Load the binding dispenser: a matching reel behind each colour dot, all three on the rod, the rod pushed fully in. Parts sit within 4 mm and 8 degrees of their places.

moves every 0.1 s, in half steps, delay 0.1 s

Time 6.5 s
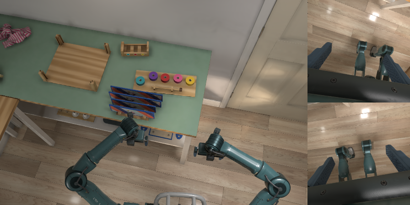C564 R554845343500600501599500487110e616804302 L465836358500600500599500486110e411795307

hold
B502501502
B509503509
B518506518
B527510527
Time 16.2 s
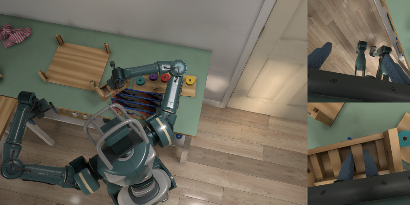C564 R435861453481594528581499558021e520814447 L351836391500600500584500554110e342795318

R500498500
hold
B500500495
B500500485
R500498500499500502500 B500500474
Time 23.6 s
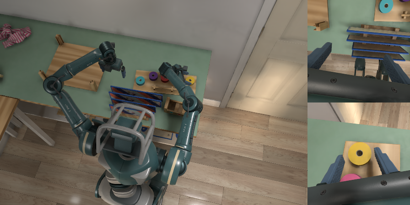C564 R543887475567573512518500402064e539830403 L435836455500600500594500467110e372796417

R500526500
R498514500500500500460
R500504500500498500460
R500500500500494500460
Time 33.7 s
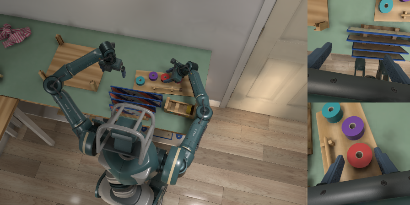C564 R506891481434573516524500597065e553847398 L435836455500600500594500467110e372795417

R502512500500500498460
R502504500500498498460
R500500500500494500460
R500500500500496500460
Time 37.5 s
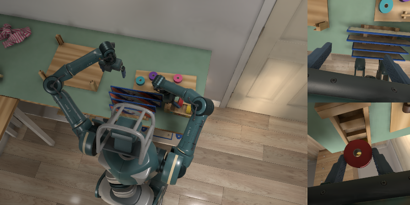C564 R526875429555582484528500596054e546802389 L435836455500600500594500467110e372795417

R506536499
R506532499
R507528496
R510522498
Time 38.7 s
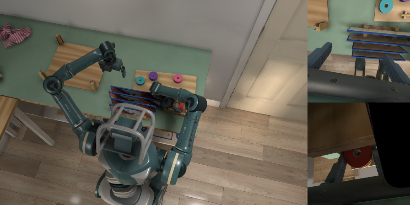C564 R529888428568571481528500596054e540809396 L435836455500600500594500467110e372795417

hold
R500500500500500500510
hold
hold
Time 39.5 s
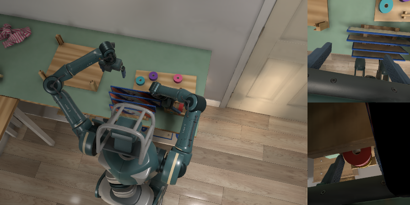C564 R529888428568570480528500596064e539809396 L435836455500600500594500467110e372795417

R500466500
R499444502500500502500
R488422511502500510500
R475410523507500519500
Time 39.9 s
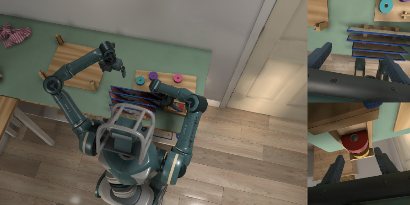C564 R528878428567572481528500596064e539806394 L435836455500600500594500467110e372795417

R454424540510500535500
R441452553513498546500
R434474561515498552500
R429486562517498554500
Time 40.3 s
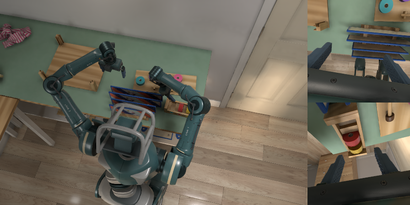C564 R517864438544589488527500596064e542800389 L435836455500600500594500467110e372795417

R428496561517498554500
R428504561515498554500
R427510563516498556500
R427514563516498556500
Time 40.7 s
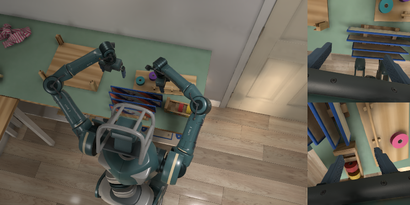C564 R499863453499600500525500597064e545809393 L435836455500600500594500467110e372795417

R429520562515498554500
R430530560513498554500
R430544558513498554500
R431556556515500552500
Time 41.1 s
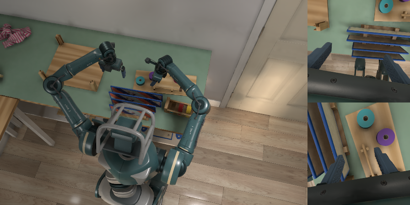C564 R483869466459591509523501597064e547823398 L435836455500600500594500467110e372795417

R440562549513500546500
R450560541509498539500
R465546527506498525500
R482526512503500512500
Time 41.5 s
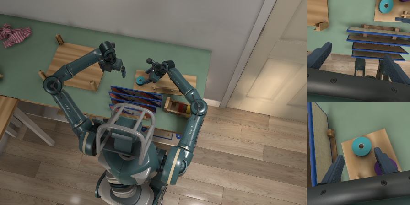C564 R473880474436576514522501598064e546837401 L435836455500600500594500467110e372795417

R493510504503500505500
hold
hold
hold
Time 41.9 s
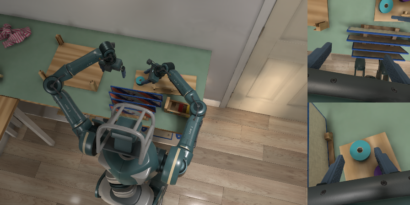C564 R472882475433573515522500598064e546841402 L435836455500600500594500467110e372795417

R492506502
R485514506500498500500
R477532508498496499500
R477544506
R484546504500498500500
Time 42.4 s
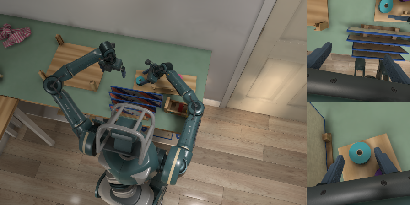C564 R469885476434573513520500598064e542843403 L435836455500600500594500467110e372795417

R494538501
R500524500
R502512500500500500460
R502506500500504500460
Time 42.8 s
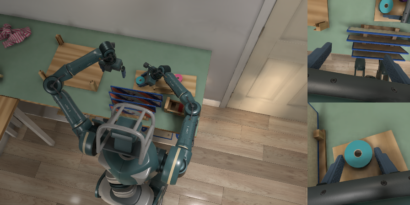C564 R467893477433573513519501598064e539847404 L435836455500600500594500467110e372795417

R500502500500506500460
R500500500500504500490
R500500500500502500490
R500500500500500500490
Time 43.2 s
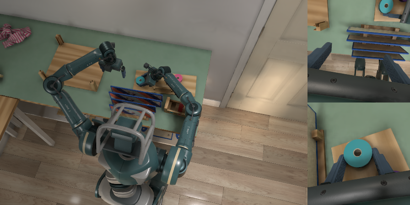C564 R467894477433573515522501598055e541847403 L435836455500600500594500467110e372795417

hold
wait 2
R500496500
R500486500
R500464500
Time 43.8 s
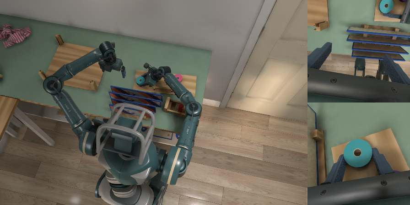C564 R467893477434573515522501598055e541847403 L435836455500600500594500467110e372795417

R502444500500498498500
R510420489498484492500
R518408479499468486500
R527420469499452480500
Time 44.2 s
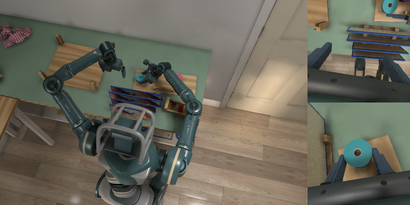C564 R469879475435576509514500599055e538837404 L435836455500600500594500467110e372795417

R538444460500442475500
R542460459504436472500
R546468460508432471500
R546476460509432471500
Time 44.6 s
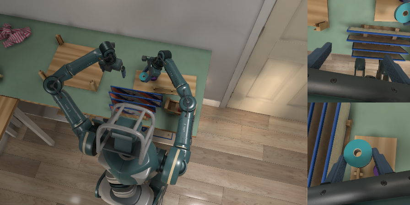C564 R476868468450586488477499597055e531830405 L435836455500600500594500467110e372795417

R548480462514432472500
R549484464519430475500
R549486465522430478500
R547488466524428482500
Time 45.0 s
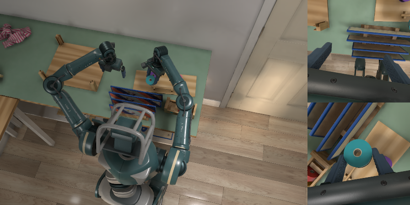C564 R487863459481596480426499567055e532821403 L435836455500600500594500467110e372795417

R546488468527428483500
R544488469528428489500
R542490469529428493500e580476456
R540494470533428498500
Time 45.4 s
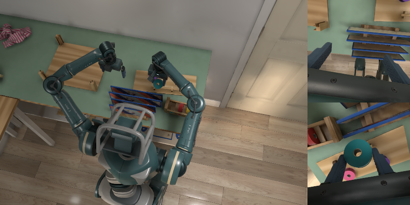C564 R496861453498600494403500525055e543817398 L435836455500600500594500467110e372795417

R538498470532428503500
R536502469530426505500
R531508468529428509500
R529512468526430514500
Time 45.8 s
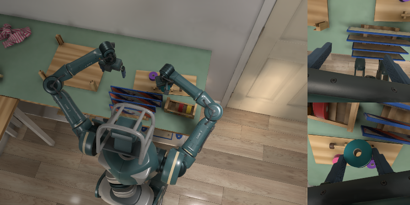C564 R505860446494598517405500470055e563817386 L435836455500600500594500467110e372795417

R529518466525430517500
R526524465522430522500
R524530463520432524500
R525534465516436523500
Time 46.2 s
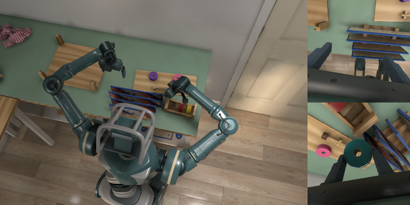C564 R512864439470592526433500425055e580829372 L435836455500600500594500467110e372795417

R523534468511442522500
R515526478506460517500
R509516486504476509500
hold
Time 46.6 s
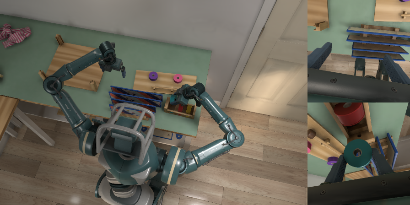C564 R517871432445582517470500405055e588842361 L435836455500600500594500467110e372795417

hold
R500500500500500500500
hold
R500502500
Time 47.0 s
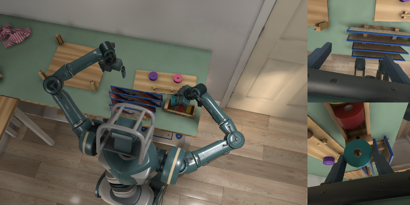C564 R517871432444582516473500404055e588843361 L435836455500600500594500467110e372795417

R502508500
R503518497
R503528497e504502493
R501534498
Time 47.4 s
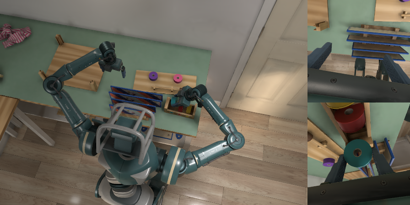C564 R517875431444582516473500404055e588843360 L435836455500600500594500467110e372795417

R498534500
R496532501500502500500
R492526502
R488522503
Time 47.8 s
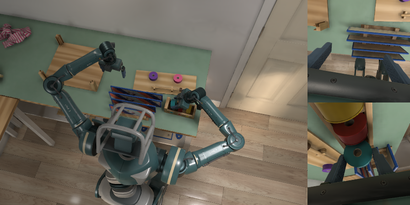C564 R517881431444582516472500404055e588845360 L435836455500600500594500467110e372796417

R488520503500500502500
R490518502501500506500
R498514500503500512500
R504512499505500519500
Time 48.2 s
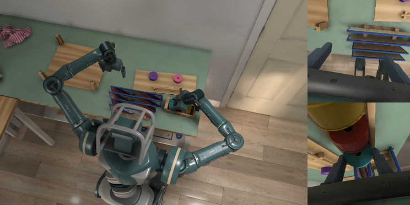C564 R515886432442580517472500404055e588848360 L435836455500600500594500467110e372796417

R504510499507500521500
R504506499506500517500
R504502499502500510500
hold
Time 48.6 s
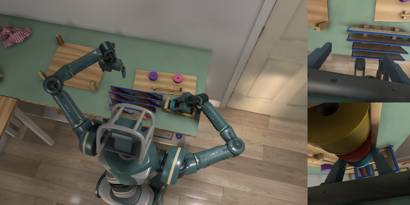C564 R516887432432570519472500404055e589852355 L435836455500600500594500467110e372796417

hold
hold
R500502500500500500510
hold
hold
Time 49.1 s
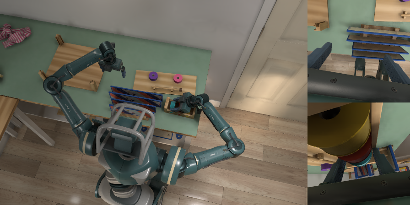C564 R516887432431570520473500404064e590853355 L435836455500600500594500467110e372796417

hold
R500498500
R500492500
R500474500
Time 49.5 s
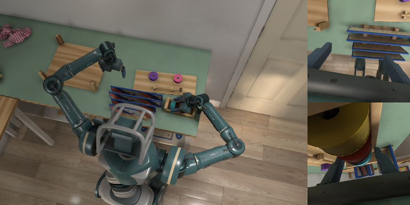C564 R516887432431570520472500404065e590853355 L435836455500600500594500467110e372796417

R500450500
R506442509496514493500
R515452519491540481500
R521468526488558474472
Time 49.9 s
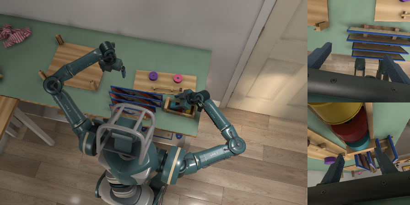C564 R517877433436573524464499407065e590849355 L435836455500600500594500467110e372796417

R523482527483564471500
R525492527477566475500
R526498523474568477500e476446545
R527498520473570480500e471450550
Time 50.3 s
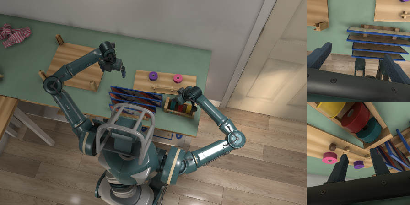C564 R523874439471589535421499439038e586835363 L435836455500600500594500467110e372796417

R526498521469572483500e463456558
R525502519466572488500
R523504517463574490500
R520502516464574496500
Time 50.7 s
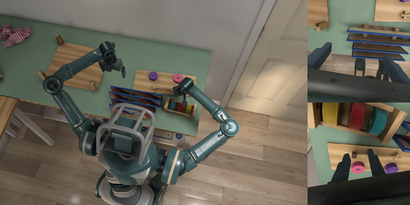C564 R528874443497598519400499490037e578827375 L435836455500600500594500467110e372795417

R516502515464572503500
R514504515463572507500
R512506516465574510500
R508506517469574516500
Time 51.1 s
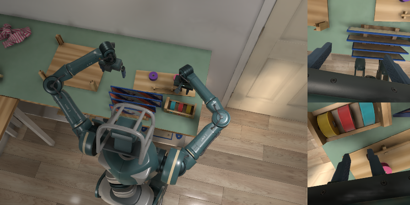C564 R531874447496600492411500545037e569827385 L435836455500600500594500467110e372795417

R509506519472572521500
R507510521475572525500
R506512523478570528500
R504512526483568531500
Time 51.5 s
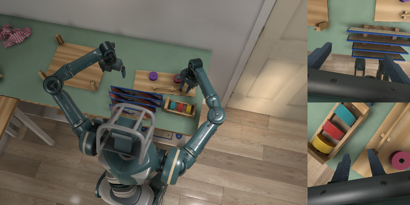C564 R532876451474595482442500581037e566831388 L435836455500600500594500467110e372795417

R505516528487568532500
R505518528491566531500
R505518528497562530500
R506516523500552525500
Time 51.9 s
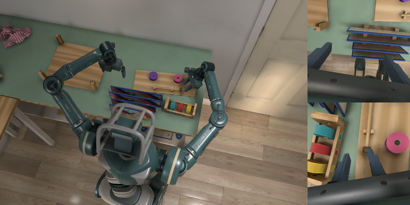C564 R533879457445583494489500599037e570838386 L435836455500600500594500467110e372795417

R506512517500536516500
R502506510500520510500
hold
hold
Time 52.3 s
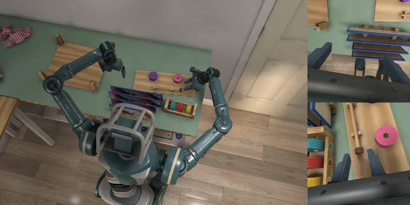C564 R534882460436576508513500599037e575843381 L435836455500600500594500467110e372795417

hold
R492508500
R482516500
R476534502
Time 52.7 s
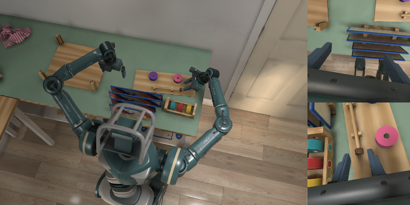C564 R533883460436576508513500599037e575843380 L435836455500600500594500467110e372795417

R476546502501500498500
R484548502
R494538501
R500526500
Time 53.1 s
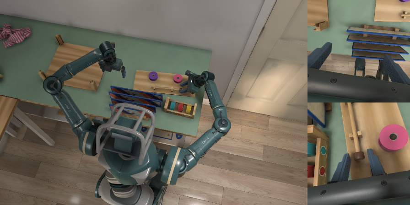C564 R529892460437577509513500599037e575847381 L435836455500600500594500467110e372795417

R500512500
R500504500
hold
R502500500500500500463
hold
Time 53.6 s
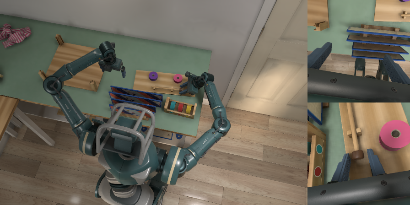C564 R529894460437577509513499599037e575849381 L435836455500600500594500467110e372795417

R500500500
hold
hold
hold
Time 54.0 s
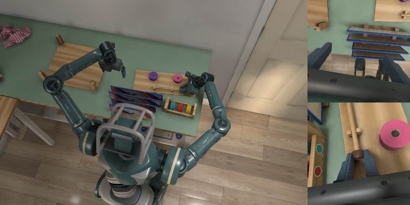C564 R529894460437577509513499599022e575849381 L435836455500600500594500467110e372795417

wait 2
R500494500 L515506494498494500481
R500486500 L534514488496484501500
R502466500e502478500 L563524479492472502500
R508446498e504468499 L587534469488462503500
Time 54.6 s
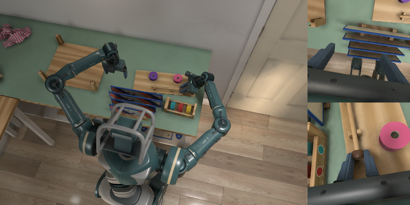C564 R529892460437577508513500599022e575848381 L440838454500600498597500475093e374795418

R538432487 L601540465486458501500
R570428473 L607542464484454500500e585490519
R589432460500502500500 L610542463483452498500e586490514
R593444451498502500500 L610542463485454497500e583496513
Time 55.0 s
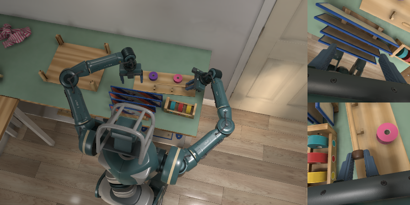C564 R539877456437577509513499599022e578841378 L462847446501599486600500508091e391791423

R596458444498502500500 L610542463486454495500e579502514
R597470440500504500500 L610542463486452495500e577508510
R598482435500504500500 L612540463486452493500e576512508
R595490432500504500500 L613540465487454491500e573514505
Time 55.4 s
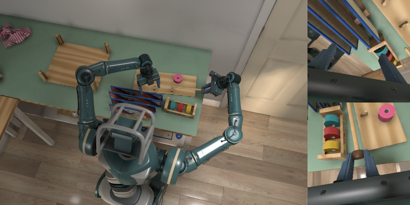C564 R561869444437577511516499599022e585838366 L487857438509597478591501542091e409791426

R594498430500504500500 L611540467487454489500e570514502
R594504428498504500500 L611540467487452489500e571516497
R592514429498506500500 L614540468489452488500e572516491
R586526428500506500500 L614540470491454488500
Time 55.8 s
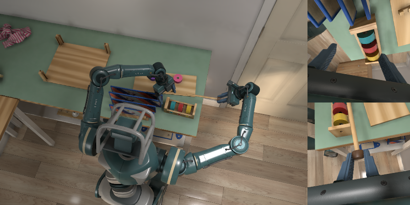C564 R582869429437577513519500598022e591838353 L511866431525594475570501571091e426794426

R575546426500506500500 L612538471493454487500
R561564430500506500500 L610538471494454485500
R538576444500506498500 L603536475494456485500
R517576459500504498500 L589530478497462486500e555526483
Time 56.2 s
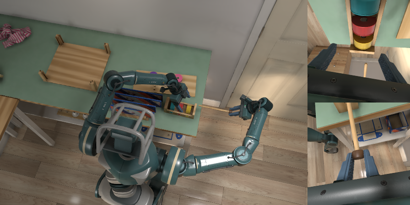C564 R598880413438577516524499597022e594842341 L536874425541589481542500591091e442798422

R503554477500502500500 L559518488498476490500e534524494
R499530488 L532510494499488494500e516514498
R499512496 L512502499501494498500e506504499
hold
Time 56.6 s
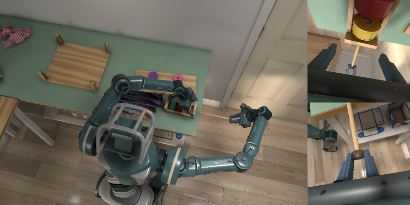C564 R599891409438577517526499597022e594845335 L547878422548587486527500596091e451803420

hold
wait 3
L499500502
hold
hold
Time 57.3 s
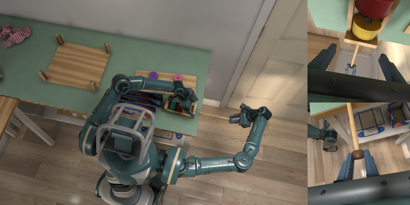C564 R599891409438577517526499597022e594845335 L547878422548587487526499596091e451803420

hold
L502508500
L502518501
L502534501498500500500e502530518
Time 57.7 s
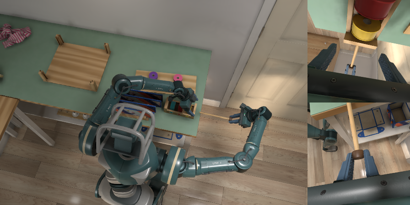C564 R599891409438577517526499597022e594845335 L547879422548587487526500596091e451804420

L502544501
L500544502
L500536500e502528516
L500524500e501524514
